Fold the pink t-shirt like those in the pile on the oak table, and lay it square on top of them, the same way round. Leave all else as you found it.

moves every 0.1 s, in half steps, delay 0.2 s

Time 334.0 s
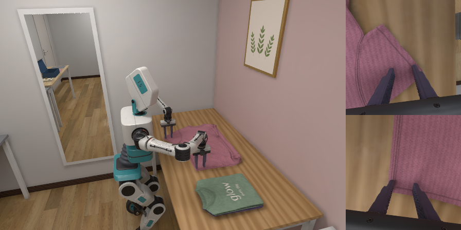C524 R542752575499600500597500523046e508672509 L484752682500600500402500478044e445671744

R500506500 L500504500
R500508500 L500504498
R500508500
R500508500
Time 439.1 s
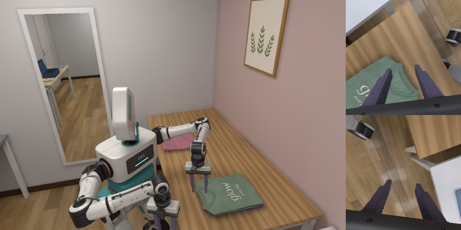C524 R491713419506600495597493478059e417659400 L531713483507600494401507513057e540654560

B500500581
L500500502 B500500582
B500500584
B500500585
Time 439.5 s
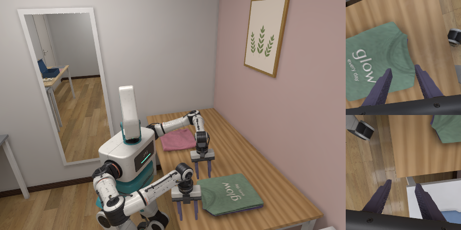C524 R516713440507600496600493503059e449659403 L539713511508600496401507489057e528654588

B500500586
B500500586
B500500586
B500500586
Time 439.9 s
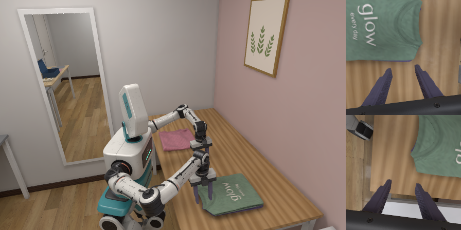C524 R536713467508600498596493529059e480659414 L539713543508600498407507463057e509654614

B500500587
B500500586
B500500585
B500500584
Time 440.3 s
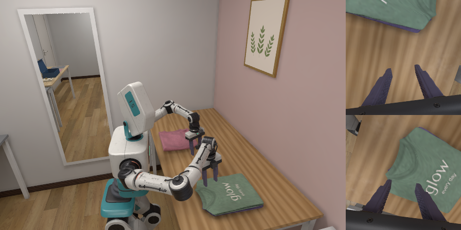C524 R548713500508600501585493553059e508659434 L531713573509600500420507440057e483654634

B500500583
B500500582
B500500580
B500500578
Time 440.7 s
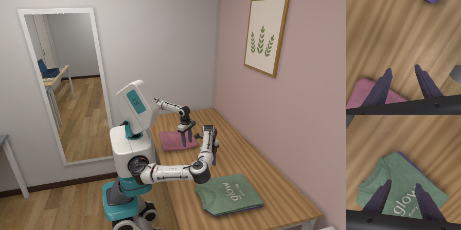C524 R551713532508600503569493572059e529659459 L517713599508600503438507422057e455654647

B500500576
B500500574
B500500572
B500500569
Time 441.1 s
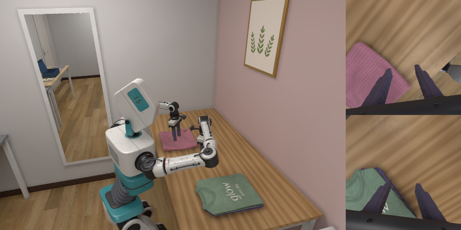C524 R546713562507600504550493586059e542659486 L497713620507600504458507410057e426654651

L502500500 B500500565
B500500562
B500500559
B500500556
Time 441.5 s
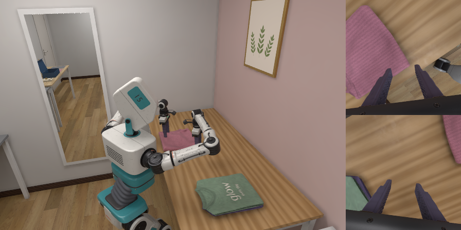C524 R537713587506600506532493595059e548659511 L478713633506600506477507403057e402654650

B500500552
B500500549
B500500545
B500500540
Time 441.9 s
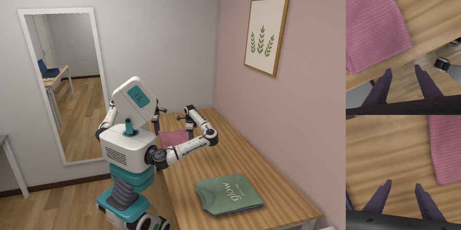C524 R526713605505600506516493598059e549659532 L460713641505600507493507401057e382654645

B500500536
R502500498 L502500498 B500500532
B500500528
B500500523
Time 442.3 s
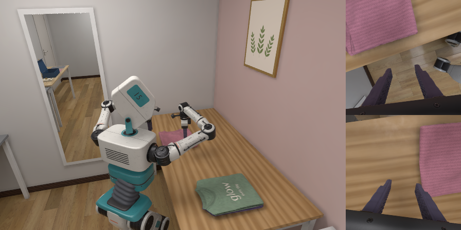C524 R516713616504600507505493600059e548659546 L447713645505600507504507400057e369654640

B500500519
B500500514
R500500498 B500500510
B500500505
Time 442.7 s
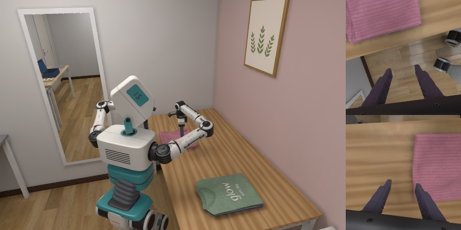C524 R511713622504600507499493600059e547659553 L440713646504600508510507401057e363654636

hold
hold
R515508510502498500500 L519508493502498500500
R529516523504494501500 L541516486504496503500
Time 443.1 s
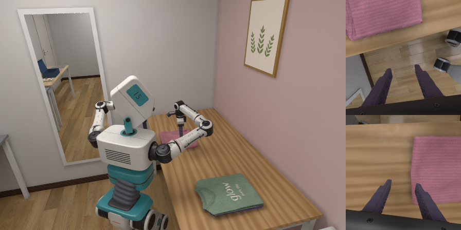C524 R510713622504600507498493600059e547659554 L439713646504600508511507401057e362654636

R542524531504492503500 L558522481504496503500
R547526534504490503500 L564526478504496503500
R551528538506490503500 L571528477506494503500
R552530541508490503500 L575530475508494503500e583500489
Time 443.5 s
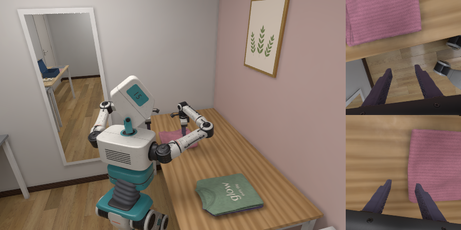C524 R518717628502599510492490599059e548663554 L450718642502599510513510401057e374654636

R556532543508490501500 L577530472508494503500e586502483
R556530543508490501500 L577530472506494501500e586506479
R550528540506490501500 L573528475506494501500e581512476
R547526536506490501500 L566526478506494501500e577510472
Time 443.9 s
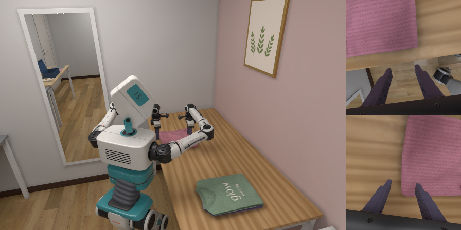C524 R530724637498599515485485598059e548668555 L467724636498599515518515403057e394655633

R542524531506492501500 L558522481504496501500
R534518526506494501500 L547518483504496501500
R518510515 L526510490
L509502497
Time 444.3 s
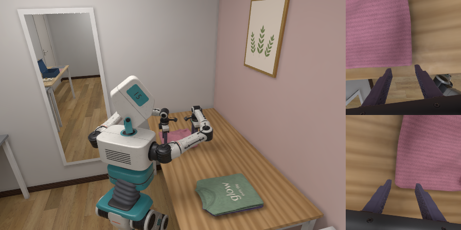C524 R539729644496598518479482596059e547671558 L480729632496598518521519404057e408658627

R500498502
L500500500
R500502500500500500497 L500502500
R498512500 L500512502
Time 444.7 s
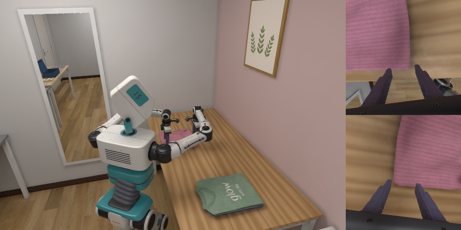C524 R540730645496598518479481596059e547671558 L481730632496598519522519404057e409658626

R496524497500500500495 L500524502500500500495
R497534495 L500534502
R497540495e505512495 L500540502500500500492
R495540495e506512491 L500542502
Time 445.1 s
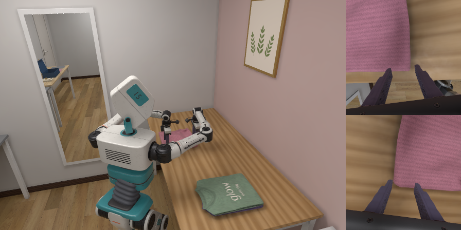C524 R539734644496598518479481596054e548673557 L481734632496598519522519404052e409661627

R495540493500500500496e506516491 L500542502500500500497
R497538495e503516492 L500538502
R498530498e503512496 L500528502
R498514500e501506496 L500516502
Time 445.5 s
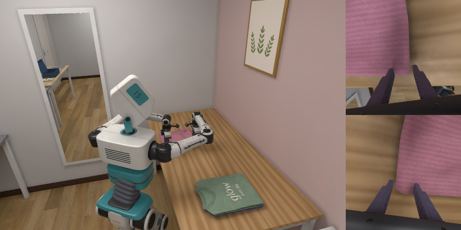C524 R538743643496598519479481596050e549676556 L481743633496598519522519404046e410665628

Re500500498 Le498502500
hold
R500500500
hold
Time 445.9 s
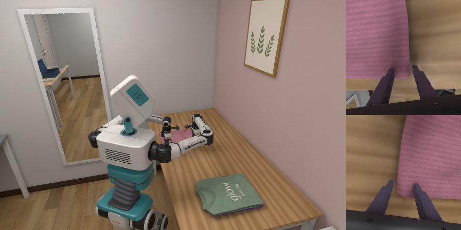C524 R538745643496598519479481596050e549677556 L481746633496598519522519404046e410666628

hold
R500510502 L500508500
R500518502 L500518502
R500522502 L500522502
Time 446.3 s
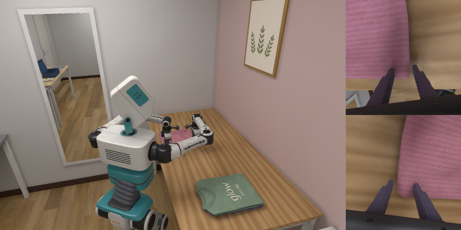C524 R538746643496598519479481596050e549677556 L481746633496598519522519404046e410666628

R500522502 L498522502
R500522502 L498522502
R499520504 L499520504
R500512502 L500512502
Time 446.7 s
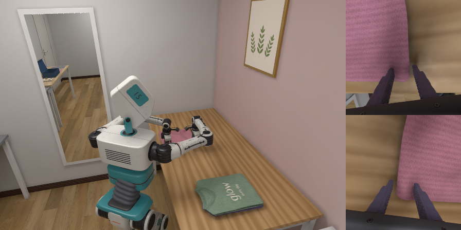C524 R538751644496598518479481596050e548680557 L480751633496598519522519404046e410669628

hold
hold
hold
hold
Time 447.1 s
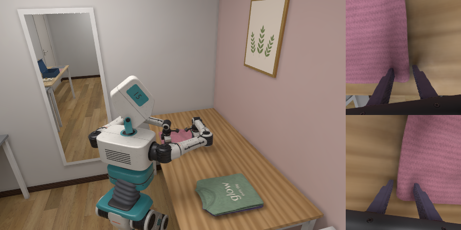C524 R538752644496598519479481596050e548680557 L480752634496598519522519404046e410670628

hold
R500504500 L500504500
R500508500
R500510500 L500504500
R500508500 L500504500
R500510500
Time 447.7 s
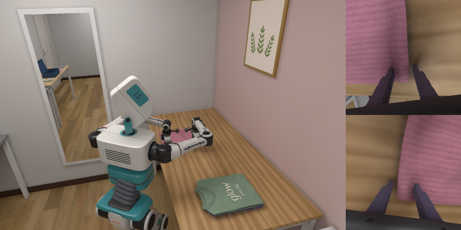C524 R538753644496598519479481596050e548681557 L480753634496598519522519404046e410670628

L502504500
L502504500
R500510502500500500495 L500506500500502500495
L500506502
R499512504502500500489 L499506504498500500490
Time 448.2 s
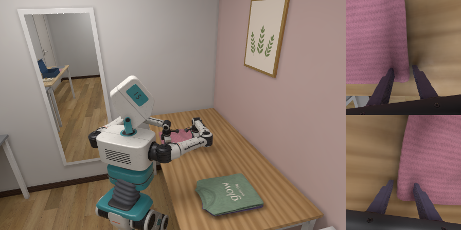C524 R538753644496598518479481596050e548681557 L480753633496598519522519404046e410670628

R499510508 L499506506
R499510508500500500483 L499506508500500500488
R496508510 L499504506
R497508506500500500494 L499504506500500500494
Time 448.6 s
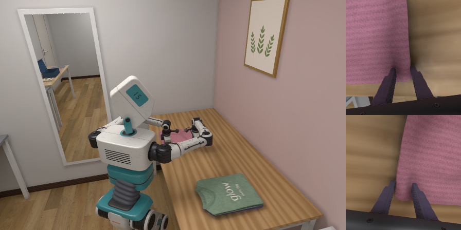C524 R538753645496598519479481596033e547681558 L480753634496598519521519404031e410671629

R499508506 L499506508
R499510504500500502494 L499506506500500502494
R499510506 L499506506
R499512504498500500494 L499508506500500500495
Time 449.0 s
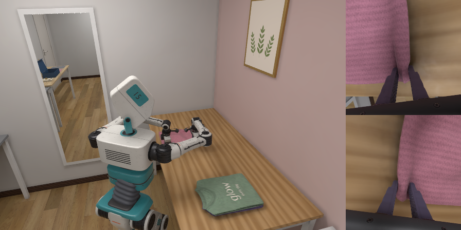C524 R538753646496598519478480596022e547681559 L480753635496598519521519404020e410671629

R499512504
R499512504498500500492 L499508508498500500493
R499512506 L499508508
R499514506498500502493 L497508508500500502495
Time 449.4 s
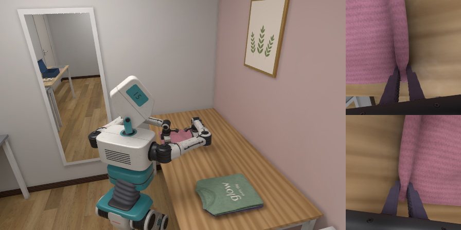C524 R537753647496598519478480596013e546681560 L480753636496598519521520404013e409671629

R499512506 L496508510
R497512504498500500495 L498508510500500500495
R497512504 L498508510498500500495
R497512504 L496508510
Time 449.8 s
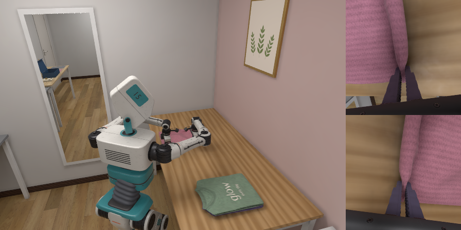C524 R537753648496598520478480596008e546682561 L480753637496598519521520404009e409671629

hold
R500514502
hold
R498512502 L499508506
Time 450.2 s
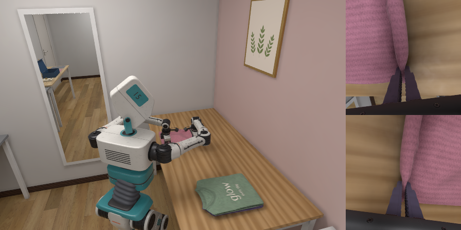C524 R537753649496598520478480596008e545682561 L480752637497598518521519404008e409671629

L499506506
hold
R500512500
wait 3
R500510500
R500502502 L497500504
R500492502 L497490504502498502500
R497480504500500502500 L498480502
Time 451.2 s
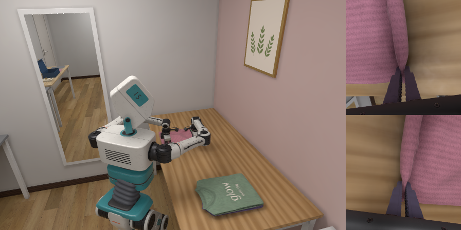C524 R537753649496598519478480596007e545681561 L480752637496598518521519404008e409670629

R497470504 L500474500502500500500
R499462504 L500466500502500500500
R499458506 L500462502
R499454506502500500500 L500458502502500500500
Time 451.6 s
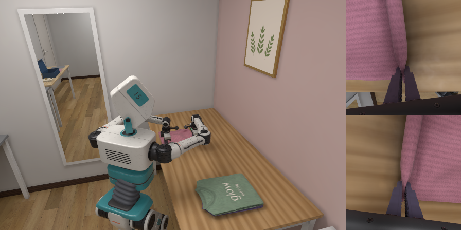C524 R537747650495598519478480596007e545679562 L479746638496598520521520404008e409667629

R497452508 L497456504
R497450508 L497452504502500502500
R496448510 L497450508502500502500e501468492
R496450510502500500500 L496448510502500500500
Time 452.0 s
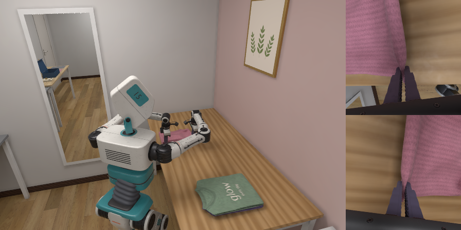C524 R536736651495598520478479595007e544675563 L479736638495598521521521405008e408663629

R496448512e491472509 L496448510502500500500
R496450512502500500500e488470512 L496450512502500500500
R496450512 L496452514
R496454510502500500500 L496454514502500500500
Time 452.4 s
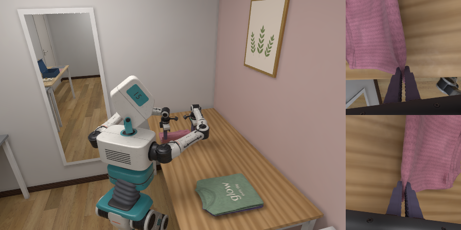C524 R535725654495598522479478595007e542669565 L478725641495597522521523405008e407657627

R496458512 L496456512
R498464510 L496462512502500502500
R497470508 L496468512
R497482504 L497480506502500500500
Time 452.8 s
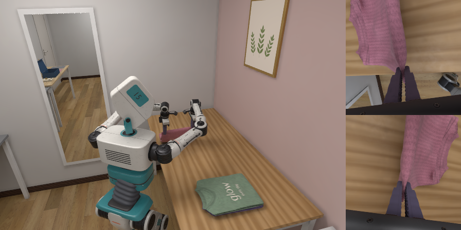C524 R535716656494597522479477595007e539666567 L477716643494597523521524405008e406653626

R500494502
hold
hold
hold
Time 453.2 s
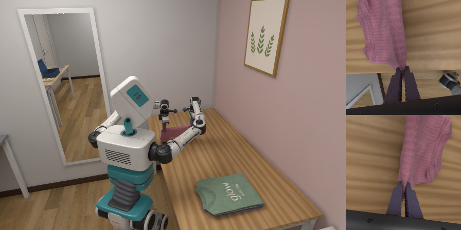C524 R534714657494597522479477595007e538664568 L477713644494597524521525405008e406652626

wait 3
R500490502502500500500 L500490502
R497480506 L499480504
R497474506 L497476506e499482496
R495474507 L497476506
R497474508 L497474506
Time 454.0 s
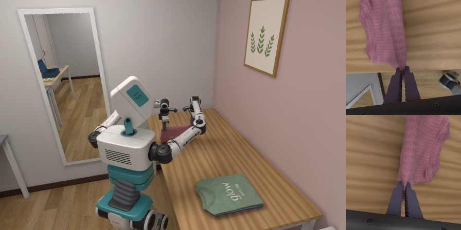C524 R534711657494597523479476595007e537663569 L477710645494597524521524405008e406650625

R497474508502500500500 L497474506502500500500
R497470508 L497472506
R497468508 L497470506
R495468507502500500500 L497470506502500500500
